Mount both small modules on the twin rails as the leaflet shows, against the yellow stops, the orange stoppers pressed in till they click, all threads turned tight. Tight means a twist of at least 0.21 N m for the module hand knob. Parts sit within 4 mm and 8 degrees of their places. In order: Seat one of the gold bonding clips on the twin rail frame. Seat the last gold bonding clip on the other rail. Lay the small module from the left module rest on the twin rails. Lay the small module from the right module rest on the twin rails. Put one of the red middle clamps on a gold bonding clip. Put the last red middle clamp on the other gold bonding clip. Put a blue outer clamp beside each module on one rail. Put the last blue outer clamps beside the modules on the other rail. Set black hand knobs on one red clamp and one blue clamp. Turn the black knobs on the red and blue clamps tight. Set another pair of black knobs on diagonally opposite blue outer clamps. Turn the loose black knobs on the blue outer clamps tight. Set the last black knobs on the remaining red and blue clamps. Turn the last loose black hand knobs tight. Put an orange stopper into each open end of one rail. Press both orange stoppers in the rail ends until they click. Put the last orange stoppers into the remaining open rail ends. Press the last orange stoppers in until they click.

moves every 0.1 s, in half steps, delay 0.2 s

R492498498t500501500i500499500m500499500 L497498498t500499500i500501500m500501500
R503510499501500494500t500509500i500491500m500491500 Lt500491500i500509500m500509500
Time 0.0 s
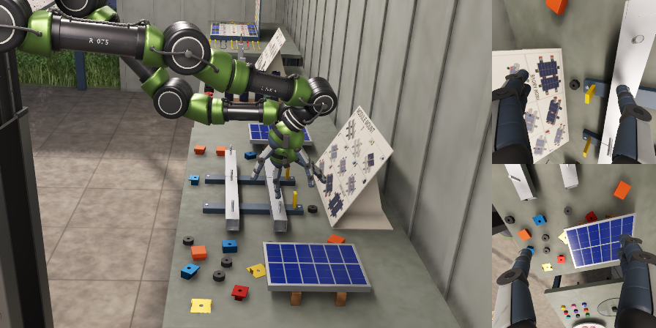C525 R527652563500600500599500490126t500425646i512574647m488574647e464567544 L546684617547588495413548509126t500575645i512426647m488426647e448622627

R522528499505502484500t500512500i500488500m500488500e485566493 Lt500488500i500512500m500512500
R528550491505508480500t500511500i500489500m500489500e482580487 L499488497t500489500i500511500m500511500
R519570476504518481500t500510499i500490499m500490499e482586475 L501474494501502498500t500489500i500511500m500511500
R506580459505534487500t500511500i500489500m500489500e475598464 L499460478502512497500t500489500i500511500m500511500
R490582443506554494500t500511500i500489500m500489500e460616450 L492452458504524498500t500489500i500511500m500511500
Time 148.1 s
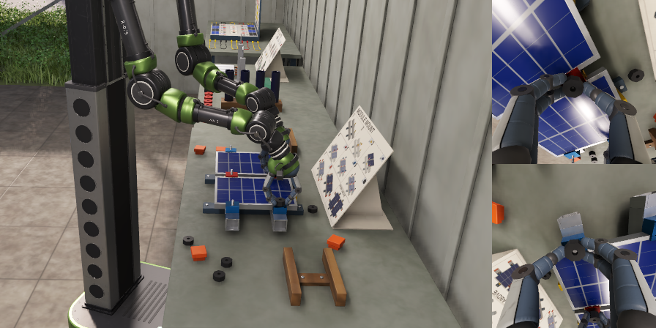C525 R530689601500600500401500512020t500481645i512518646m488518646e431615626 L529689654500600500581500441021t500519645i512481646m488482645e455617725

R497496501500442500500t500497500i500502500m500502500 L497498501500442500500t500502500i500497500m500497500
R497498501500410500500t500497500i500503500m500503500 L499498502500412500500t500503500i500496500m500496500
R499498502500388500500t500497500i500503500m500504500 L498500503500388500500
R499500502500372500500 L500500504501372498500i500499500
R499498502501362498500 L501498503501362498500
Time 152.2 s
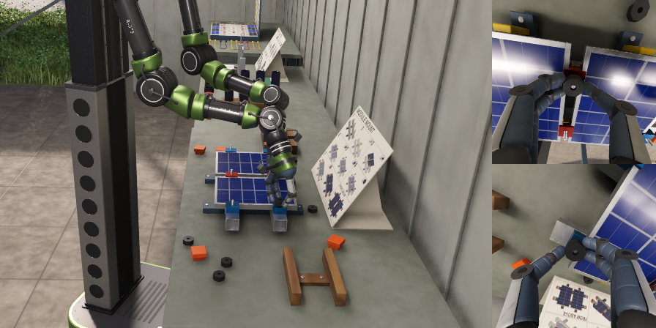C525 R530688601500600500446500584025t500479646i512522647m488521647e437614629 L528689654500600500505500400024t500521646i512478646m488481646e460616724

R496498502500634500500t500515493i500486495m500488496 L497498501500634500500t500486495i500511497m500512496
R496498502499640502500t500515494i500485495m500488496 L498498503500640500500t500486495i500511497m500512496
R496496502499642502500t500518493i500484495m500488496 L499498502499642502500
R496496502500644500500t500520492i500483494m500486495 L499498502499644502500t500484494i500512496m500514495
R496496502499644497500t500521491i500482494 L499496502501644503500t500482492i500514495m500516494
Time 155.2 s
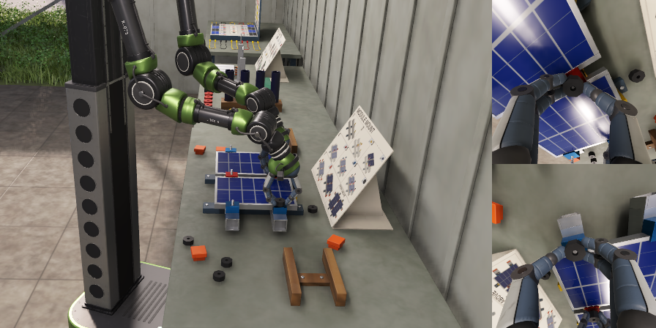C525 R530689601499600500401499511021t500481644i512519646m488518646e431615626 L528689654500600501581500441020t500519644i512481646m488483646e455617725

L499494502498500499500
hold
R498492499m500491497
hold
Ri500486495m500490497
Rt500517493i500484494m500488496
R499492502t500519492i500482493m500487495
Rt500521492m500485495
Ri500481493
L498498503500500500500
Rt500520491i500481492
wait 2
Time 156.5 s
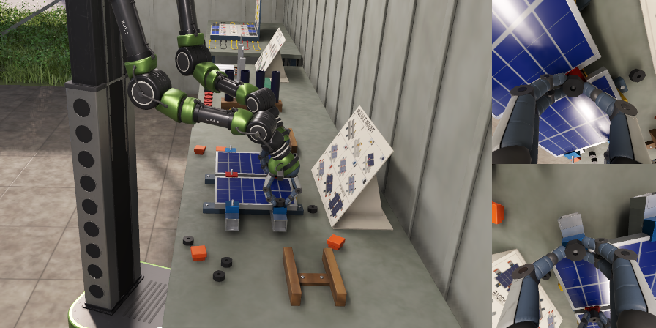C525 R531689601500600500401500511021t500481645i512520646m488519646e431615626 L528689654500600501581501441020t500519644i512481646m488483646e455617725

R500492500500498500500t500515494i500485495m500489496 L499496502498496499500t500485494i500511496m500513495
R499492502498492499500t500505499i500495499m500496499 L499494502497490498500t500495499i500504499m500504499
R499492502498468499500t500499500i500501500m500501500 L499494502497468498500t500501500i500499500m500499500
R499492502500442500500t500498500i500502500m500502500 L500496504498442499500t500502500i500498500m500498500
R497494501500410500500t500497500i500503500m500503500 L501496503500410500500t500503500i500497500m500497500
R496498502500388500500t500496500i500503500m500503500 L499498502500388500500i500497500m500497500
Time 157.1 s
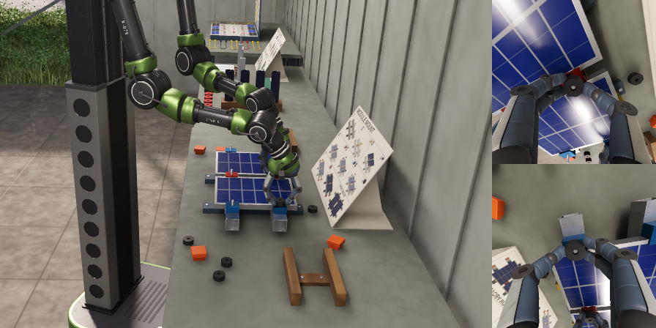C525 R531688601500600500400500502024t500480645i512522647m488521647e431615626 L528689654500600500586500449024t500521645i512480646m488481646e455617725

R498500503501370498500 L500498500501372498500t500501499
R498500503503362499500 L500498500499362497500
R498498503503358499500t500499499 L500496500499358497500
R498498503502356501500t500499500m500501500 L499496502501356498500t500501500i500499500m500498500
R497498505502356501500 L499496502503356499500t500501501i500498500m500497500
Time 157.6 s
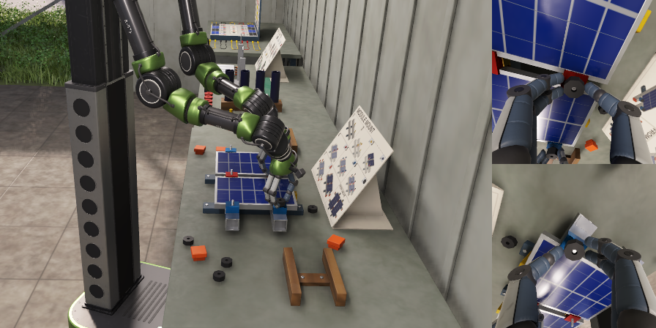C525 R530688601500600499433499426032t500475645i512525647m488524647e439612621 L528689655499600500595501531030t500524644i512477646m488478646e459614717

R498496503502356501500t500499501i500501500m500501500 L498496503502356501500t500501501
R496496502500356500500 L498496503502356501500t500501501
R495496504498356499500t500499500 L496496502500356500500
R493496503497356498500 L496496502502358501500t500501500
R493496503497358498500 L495496504502358501500t500501500
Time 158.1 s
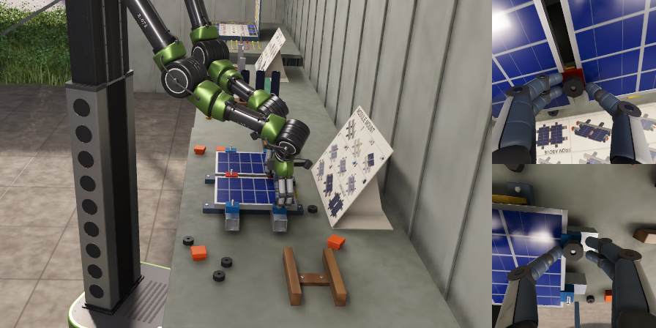C525 R530688601501600499531499405034t500474646i512525647m488525647e458602614 L528689654500600499520501598033t500526645i512475646m488475646e471607702

R493494503496358500500 L495496504501358503500
R495496504496356500500 L496496502499356502500
R496496502496356502500 L498496503499356502500
R496496502497356505500 L498498503500356500500
R497496501496356507500 L496498502500356500500
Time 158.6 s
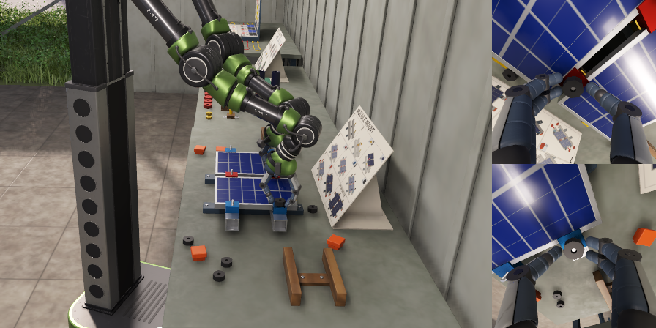C525 R530688601504600499598496479035t500473645i512525647m488525647e469594617 L528689654501600500425501566034t500527645i512475646m488475646e482599698

R497496501498356508500 L497498501499356502500
R498496499497356505500 L497498501499356502500
R497496501498358503500 L497498501497356501500
R497498501497358501500 L497498501497356501500
R497498501498358499500 L497498501497356501500
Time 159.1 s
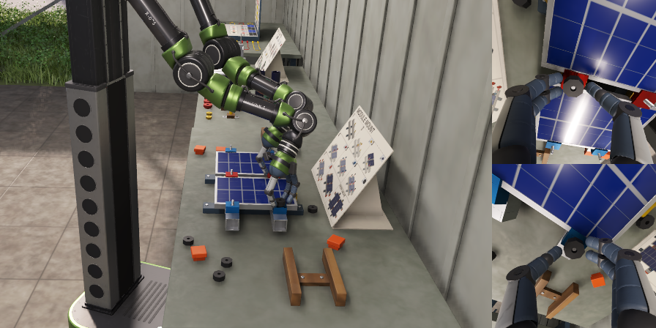C525 R530688601500600501567499575035t500473645i512526647m488525647e463600625 L528689654501600501405501468034t500527645i512475646m488475646e480605708

R497498501498356499500 L498498499498356499500
R498498499498358499500 L498498499500358500500
R498498499498376499500 L498498499498378499500
R500498500499404497500 L500498500498404499500
R500498500499440497500 L500498500498440499500
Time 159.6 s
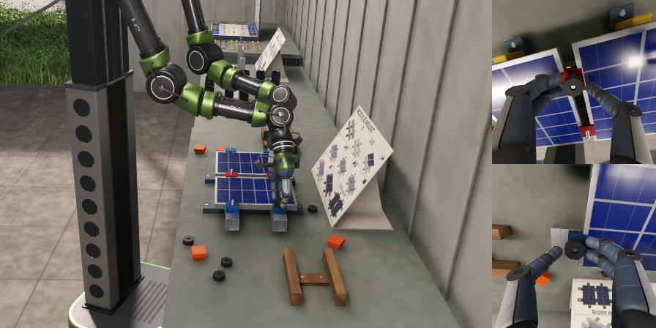C525 R530688601499600500461499592035t500473645i512526647m488525647e440612629 L528689654499600501489501401034t500527645i512475646m488475646e463615722

R500498500499470497500 L500498500498470499500
hold
hold
R497498501500500500500
R497498501
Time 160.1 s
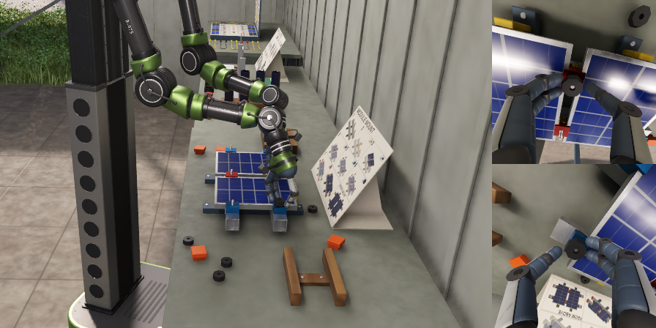C525 R531688601500600500438500579035t500473645i512526647m488525647e436614628 L528689654500600500515500401034t500527645i512475646m488475646e459616724

hold
hold
L497500501
R499502502
hold
R497502501
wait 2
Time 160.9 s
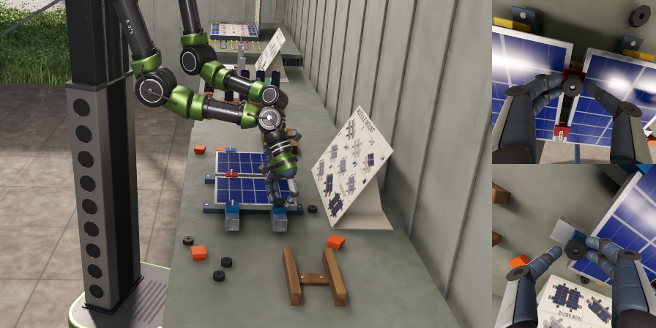C525 R530688601500600500438500579035t500473645i512526647m488525647e436614628 L528689654500600500515500401034t500527645i512475646m488475646e459616724

R497498501500502500500t500505500i500494500m500495500 L499498502500502500500t500495500i500505500m500504500
R499498502500504500500 L499498502500504500500t500490500i500509500
R499498502500510500500i500494500m500495500 L499498502500508500500t500496500i500504500
R499498502500516500500t500505500i500499499m500495500 L497498501500516500500t500496500i500504500m500504500
R497500501500538500500t500505500m500499500 L497498501500538500500t500501500i500499500m500501500
R497500501500562500500t500503499i500495499m500497499 L497498501500564500500t500491497i500506498m500505499
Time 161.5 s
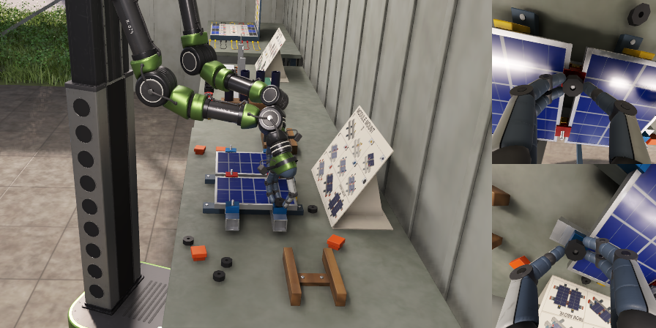C525 R530688601500600500442500582026t500478645i512521647m488521647e437614628 L528689654500600500511500401025t500521645i512479646m488479646e460616724

R497500501500594500500t500511496i500488497m500490497 L497498501501594498500t500482493i500513496m500511496
R496500502500618500500t500517493i500484495m500485495 L496500502500618500500t500476489i500518493m500516494
R496498502500634500500t500515493i500486495m500487495 L496498502500634500500i500517494m500516494
R495498501500640500500t500517493i500485495m500486495 L498498503499640502500
R495498501499642502500t500519491i500484494m500485494 L498496503499642502500
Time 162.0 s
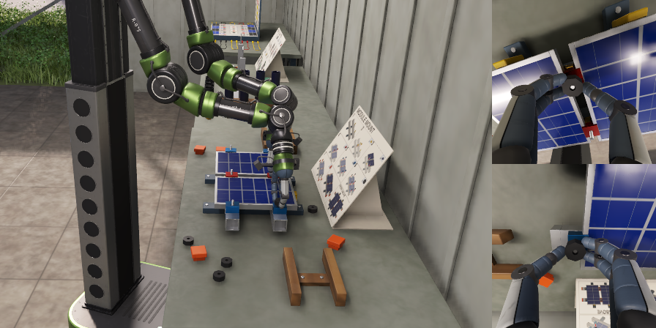C525 R530689601500600501505499600022t500480645i512519646m488519646e448609628 L528689654501600501446501416021t500519644i512481646m488480646e469612718

R496496502500644500500t500522491i500482494m500484494 L498496503501644503500t500479491
R496496502500644500500t500516494i500486496m500488496 L498496503502644501500
R496496502499642497500 L498496503502642501500
R496496502502642497500t500518493i500485495m500487495 L498496503502642501500
R496496502502642497500t500520491i500483493m500485494 L498496503502642501500
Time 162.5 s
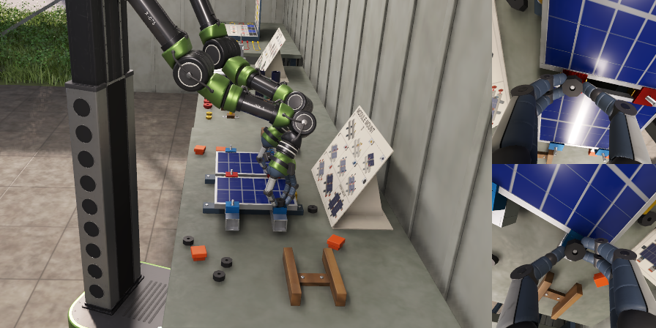C525 R530689601502600500589498546022t500480644i512519646m488518646e466597623 L528689654501600500400501504021t500519644i512481646m488480646e482603706

R498496503504642498500t500521491i500482493m500484494 L501496503502644501500
R498496503504642498500 L501496503503644499500
R501496503504642500500 L499496502501644498500
R501496503503644502500 L499496502501644498500
R501496503505644503500 L499496502501644498500
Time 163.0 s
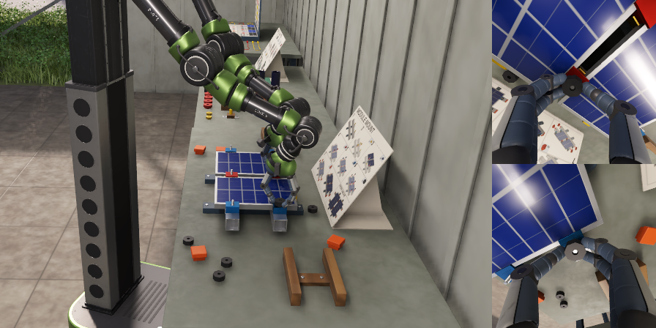C525 R530689601503600499590497456021t500480644i512519646m488518646e469593616 L528689655500600499443500582021t500519644i512481646m488480646e482599698

R502496501503644502500 L500496500501644498500
R502496501503642499500 L500496500502644497500
R502496501501642498500 L500496500502644497500
R500496500501642498500t500519493i500484495m500486495 L498496499500644496500
R500496500501644498500t500516494i500487496m500489496 L498496499499644497500
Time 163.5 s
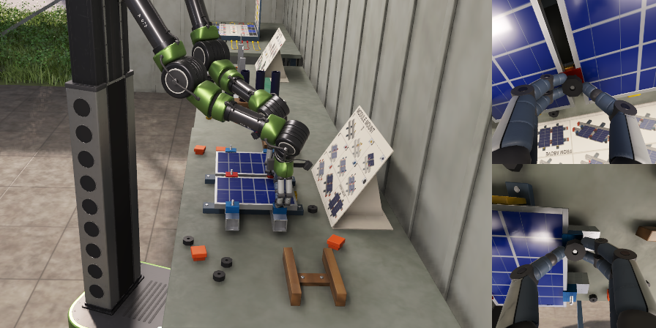C525 R530689602499600499508499400021t500480644i512519646m488518646e457602614 L529689655499600500542501591021t500519644i512481646m488480646e471607703

R501496498501644498500 L498496499499644497500
R501496498499642497500t500518493i500485495m500487495 L497496501499644497500
R498496499499636497500t500521491i500483494m500485494 L496496500498638496500
R498496499499630497500t500522491m500484494 L496496500498632496500
R499496497499612497500i500482494 L497496501498614496500
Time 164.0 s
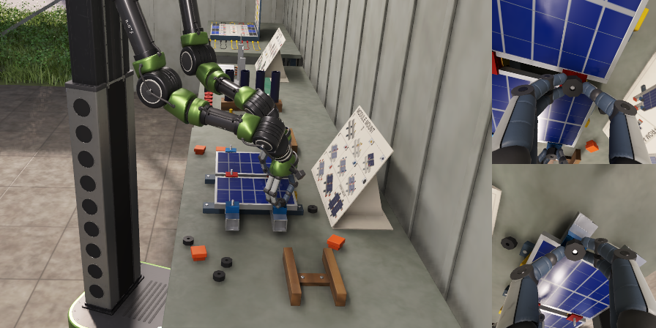C525 R530689601499600500418499443022t500480644i512519646m488518646e439612621 L529689654498600501599502510021t500519644i512482646m488480646e459614716

R499494497499592497500 L497496501498592496500
R498494499498560496500t500519492i500484494m500486494 L497494501497562498500
R498496499497532498500t500521491i500482493m500484494
hold
hold
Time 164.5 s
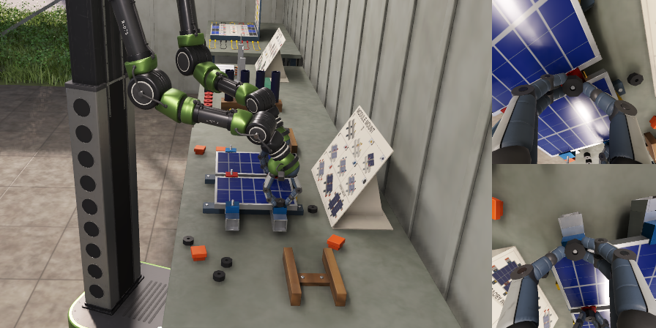C525 R530689601500600501400500509021t500480644i512519647m488518646e431615626 L529689654500600501582501443021t500519644i512482646m488481646e455617725

hold
L497498501500500500500
hold
hold
hold
hold
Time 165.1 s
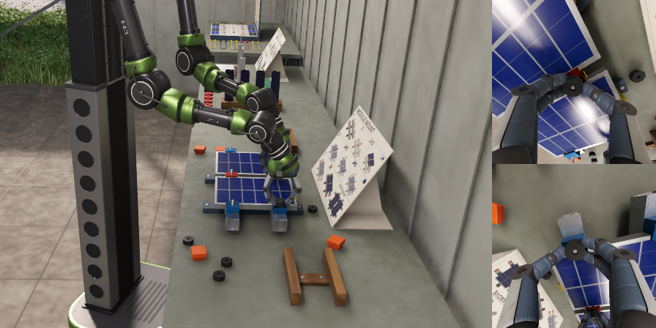C525 R530689601500600500401500512021t500480644i512519647m488518646e431615626 L529689654499600501581501441021t500519644i512482646m488480646e455616725

R498496499500496500500t500511496i500491497m500492497 L498496503498496499500t500489496i500508497m500508497
R500496500500490500500t500499500i500499500m500499500 L498494503497490498500t500501500i500501500m500501500
R499496502500466500500t500498500i500501500m500501500 L498494503497468498500t500501500i500499500m500499500
R497496501499440502500t500497500i500502500m500502500 L499496502498442499500t500502500i500497500m500497500
R497498501499408502500t500497500i500503500m500503500 L499498502498410499500t500502500i500496500m500496500
R499498502500386500500t500497500m500503500 L499498502500388500500i500496500
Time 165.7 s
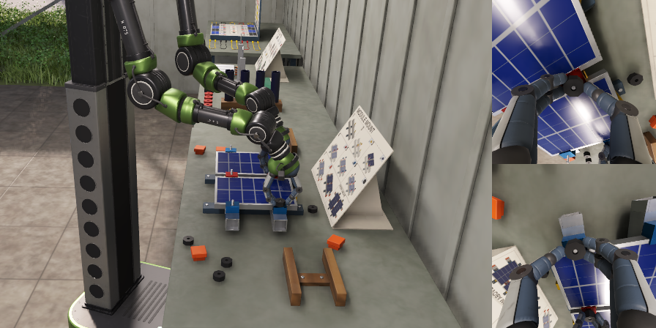C525 R530689601500600500400500497026t500478645i512522647m488520647e432615626 L528689655499600500589501454026t500522645i512481646m488479646e455617724

R499498502501370498500m500503500 L500498500501370498500t500501500m500499500
R499498502501360498500t500499500i500502500m500503500 L500498500501360498500t500500499
R498498503501356498500 L500496500499356497500
R498498503503354499500t500499501m500502500 L499496502499354497500t500501500i500498500m500499500
R497496505502354501500 L499496502501354498500t500502501
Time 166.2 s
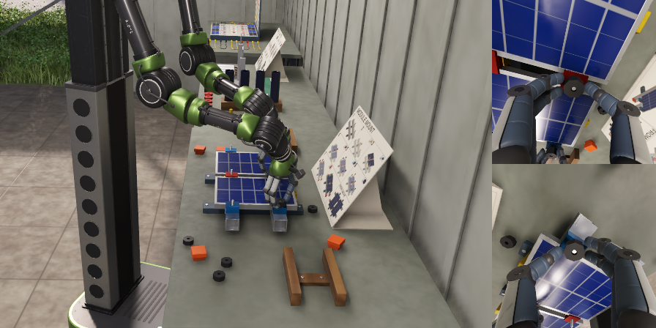C525 R530689601500600499433499425032t500475645i512524647m488524647e439612621 L528689655499600500595501532030t500524645i512477646m488476646e459614717

R496496502502354501500 L498498503502354501500
R496496502500354500500t500499500 L498496503502354501500
R496496502498354499500 L496496502502356501500m500499500
R495496504497354498500 L496496502502356501500
R493496503495354497500 L495496504501356503500
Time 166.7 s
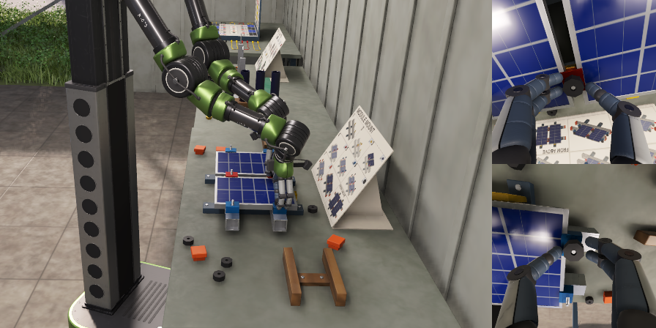C525 R530689601502600500543499410034t500474645i512525647m488525647e462599613 L528689654501600499507501600034t500526645i512475646m488475646e474605700

R493494503496354500500 L497496505499354502500
R495494504495356501500 L496496502499354502500
R496494502495356504500 L496498502500354500500
R496496502497356505500 L496498502500354500500
R497496501499354506500 L496498502499354502500
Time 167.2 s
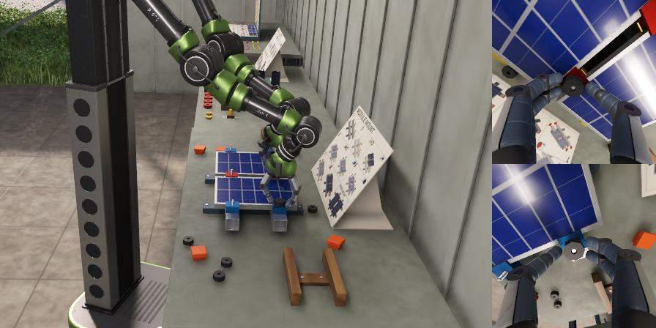C525 R530689601504600499600496493035t500473645i512525647m488525647e469594618 L528689654501600500417501555034t500526645i512475646m488475646e483600700

R497498501499354506500 L497498501499354502500
R497496501498354503500 L497498501499354502500
R497498501497356501500 L497498501499356502500
R496496500497376501500 L497496501497376501500
R497496498497402501500 L496496500497402501500
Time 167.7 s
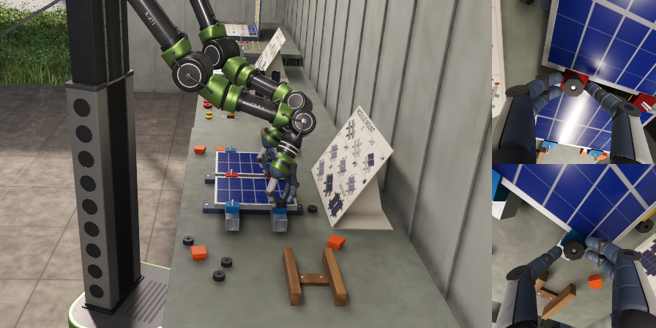C525 R530689601500600501563499578035t500473645i512525647m488525647e462600625 L528689654501600501407501463034t500526645i512475646m488475646e479606709

R498498499497440501500 L497498501498440499500
R498500499498470499500 L499500502498470499500
L500500500
hold
L498498499500500500500
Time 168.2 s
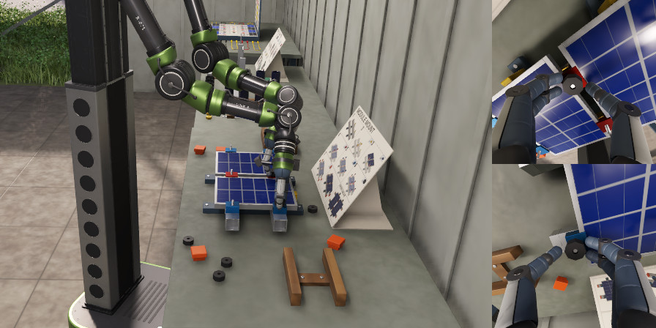C525 R530688601500600500512500599035t500473645i512525647m488525647e450608628 L528688654500600500441500420034t500526645i512475646m488475646e470612717

R497498501500500500500 L497498501
hold
hold
R499498502500502500500t500505500i500494500m500495500 L499498502500502500500t500495500i500504500m500506500
R499498502500504500500 L499498502500506500500m500509500
R499498502500510500500t500505500i500494500m500495500 L499498502500510500500m500504500
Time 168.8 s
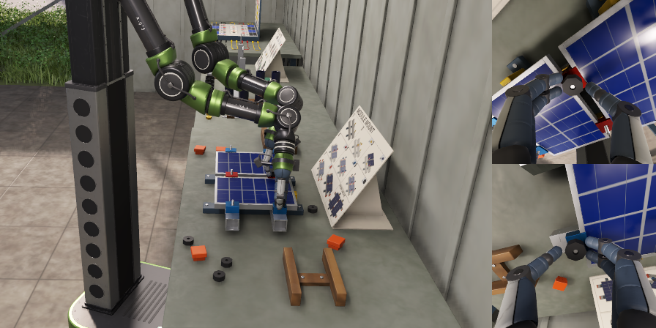C525 R530689601500600500512500599035t500473645i512525647m488525647e450608628 L528689654500600500441500419034t500526645i512475646m488475646e470612718

R497498501500518500500t500505500i500497499m500495500 L497498501500518500500t500495500i500504500
R497498501500538500500t500502500i500499499m500495500 L497500501500538500500t500501500i500504501m500499500
R497498501501562498500t500508497i500492497m500494498 L497500501500562500500
R496498502501596498500t500516493i500485495m500488495 L498500503500588500500t500495498i500502499m500504499
R496498502501624498500t500523490i500480493m500482493 L498498503500608500500t500485495i500509496m500511497
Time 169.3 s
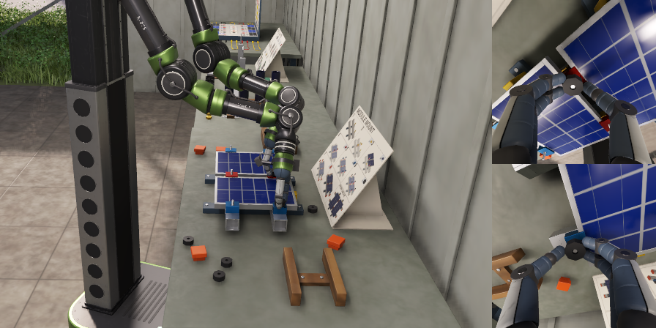C525 R530689601500600500522500598025t500478646i512521647m488520647e452607628 L528688654500600500433500426025t500522646i512480647m488479647e472611716

R496496502501640498500t500522490m500483493 L496498502500622500500t500477491i500516493m500517494
R496496502501646498500 L496496502502626501500i500517494
R496496502502648497500m500484494 L497496501502628501500t500478490i500518493m500515494
R495496504502650497500 L499496502502628501500t500479491
R498496503504650498500 L499496502500628500500
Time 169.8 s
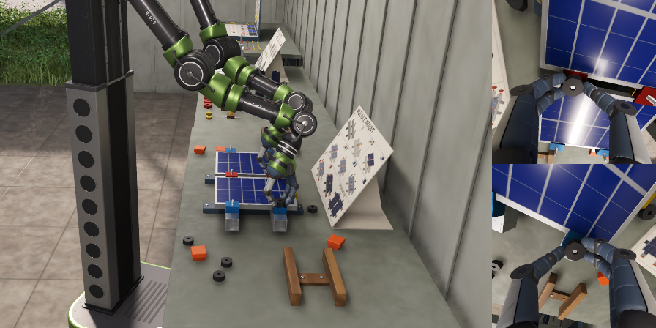C525 R530689601502600500588498548021t500480644i512519646m488518646e465598623 L528689654501600500400501493021t500519645i512480646m488482646e481604707

R498496503505650499500 L499494502500628500500
R500494504506650501500 L499494502500628500500
R501494503505650503500 L499496502503628499500
R501496503505650503500 L499496502501630498500
R501494503503646502500 L497496501501630498500
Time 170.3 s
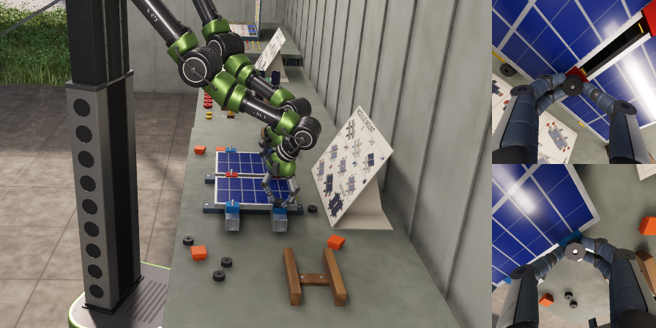C525 R530689601503600498583497444021t500480644i512519646m488518646e468595615 L528689655500600499435501576021t500519644i512480646m488482646e482600698

R501494503503624499500 L499496502501630498500
R501494503503594499500 L499494502501626498500
R499494502502556497500 L498494503501610498500
L496494502501586498500
L496494502499554497500
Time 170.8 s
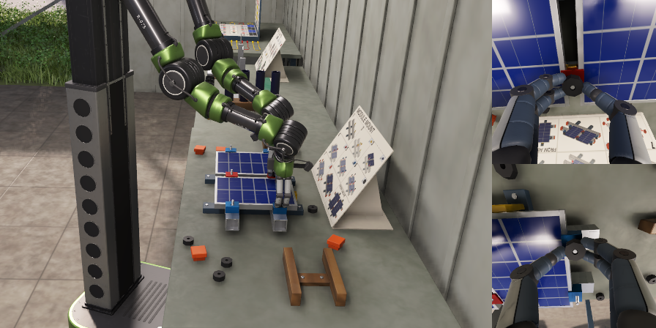C525 R530689602499600500502500400022t500480644i512518646m488519646e454604615 L529689655499600500522500598021t500519644i512480646m488482646e472606701

R496496502i500485494m500482493
R496496502500502500500
hold
hold
hold
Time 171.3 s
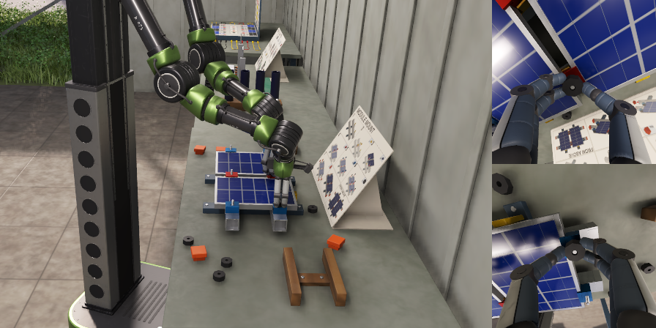C525 R530689601500600500491500400021t500480644i512517646m488519646e452605615 L529689655500600500557500582020t500519644i512480646m488482646e467609706

R496496502498530499500t500530485i500478490m500475489 L496496502500528500500t500471485i500525489m500523490
R496496502498556499500t500532483i500476489m500474487 L497496501500550500500t500470483i500526488m500524489
R496494502499556497500m500473487 L496494502498548499500t500469483i500527488
L496494502
hold
